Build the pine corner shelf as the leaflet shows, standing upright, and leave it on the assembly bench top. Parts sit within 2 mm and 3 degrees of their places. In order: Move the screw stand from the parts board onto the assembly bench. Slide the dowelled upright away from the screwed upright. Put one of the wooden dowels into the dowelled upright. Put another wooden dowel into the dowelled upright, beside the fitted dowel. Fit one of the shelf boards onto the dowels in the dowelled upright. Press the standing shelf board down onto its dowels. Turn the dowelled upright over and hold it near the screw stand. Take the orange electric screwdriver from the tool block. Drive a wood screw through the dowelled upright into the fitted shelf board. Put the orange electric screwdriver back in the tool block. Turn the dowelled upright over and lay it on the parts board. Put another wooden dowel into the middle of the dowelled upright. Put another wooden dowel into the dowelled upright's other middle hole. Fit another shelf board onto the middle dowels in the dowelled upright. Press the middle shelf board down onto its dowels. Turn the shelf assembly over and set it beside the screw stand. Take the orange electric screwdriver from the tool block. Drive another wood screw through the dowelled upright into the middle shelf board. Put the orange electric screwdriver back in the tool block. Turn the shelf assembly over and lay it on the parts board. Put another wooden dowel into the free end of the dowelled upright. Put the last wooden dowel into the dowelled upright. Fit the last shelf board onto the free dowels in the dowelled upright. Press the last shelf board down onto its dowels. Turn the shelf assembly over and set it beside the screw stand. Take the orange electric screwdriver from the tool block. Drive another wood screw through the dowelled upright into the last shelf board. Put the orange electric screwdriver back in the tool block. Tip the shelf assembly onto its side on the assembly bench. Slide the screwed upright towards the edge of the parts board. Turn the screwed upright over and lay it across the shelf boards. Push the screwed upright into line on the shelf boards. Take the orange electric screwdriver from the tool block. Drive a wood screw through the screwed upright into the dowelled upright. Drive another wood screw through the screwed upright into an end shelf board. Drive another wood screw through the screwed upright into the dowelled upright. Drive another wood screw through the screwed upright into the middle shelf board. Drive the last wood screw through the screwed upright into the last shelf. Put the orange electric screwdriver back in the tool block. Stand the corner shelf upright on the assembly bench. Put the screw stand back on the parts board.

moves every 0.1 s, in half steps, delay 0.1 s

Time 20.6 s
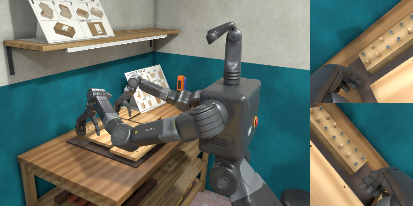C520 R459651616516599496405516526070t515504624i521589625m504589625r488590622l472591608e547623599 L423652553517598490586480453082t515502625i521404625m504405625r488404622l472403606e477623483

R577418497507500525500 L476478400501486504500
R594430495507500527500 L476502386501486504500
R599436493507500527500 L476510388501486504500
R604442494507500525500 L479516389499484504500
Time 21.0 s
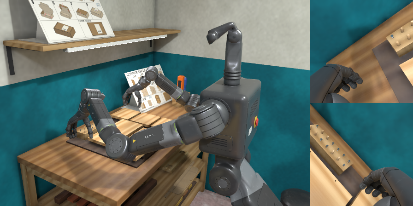C520 R474635616496600501404496527070t515504624i521589625m504589625r488590622l472591608e562630607 L418649533515599493591484462082t515502625i521404625m504405625r488404622l472403606e474626469

R606446495507500525500e598524528 L479518389499484504500
R606450493505500526500 L479522389499484504500
R606452493505500526500 L479522391501486504500
R602454495507500525500 L481522395501486504500
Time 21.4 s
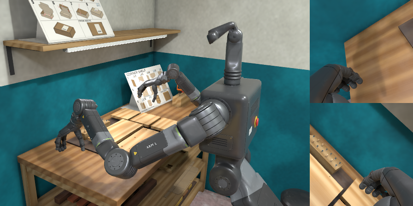C520 R495624615477597506407476526070t515504624i521589625m504589625r488590622l472591608e582636613 L413653510512599494595487472082t515502625i521404625m504405625r488404622l472403606e476632451

R594456495506500523500 L481518403501486504500
R575464496504500518500 L485514420499490503500
R558470497503500514500 L487510437499492503500
R534482499503500508500 L492504465
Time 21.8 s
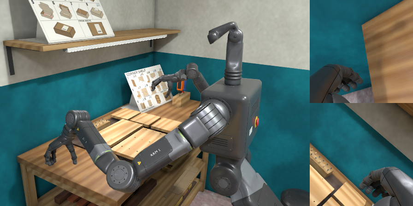C520 R512616614462592511412460525070t515504624i521589625m504589625r488590622l472591608e602639614 L410657491510599496597489480082t515502625i521404625m504405625r488404622l472403606e479635436

hold
R503496501 L501498497500498500500
hold
L502498499500500500500
